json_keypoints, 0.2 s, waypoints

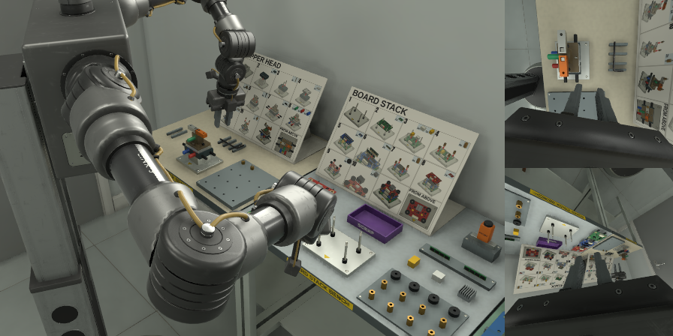R 400 -310 1107, 19 68 -71, -97 26 -1, 21. L 405 348 1020, -11 24 -96, 98 20 -6, 26. Base. Camera 97 -1057 1774, 23 81 -54, 96 -29 -1
{"right": {"points": [377.7, -391.7, 1191.6, 420.1, -315.3, 1106.8, 380.2, -304.6, 1106.5]}, "left": {"points": [418.0, 318.7, 1136.0, 428.0, 352.6, 1019.0, 382.7, 343.3, 1021.6]}, "base": [0.0, 0.0, 0.000]}

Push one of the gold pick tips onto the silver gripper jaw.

{"right": {"points": [377.6, -392.0, 1191.9, 420.0, -315.6, 1107.1, 380.1, -304.9, 1106.9]}, "left": {"points": [444.7, 310.8, 1119.2, 461.2, 328.6, 999.5, 415.1, 325.2, 1001.5]}}
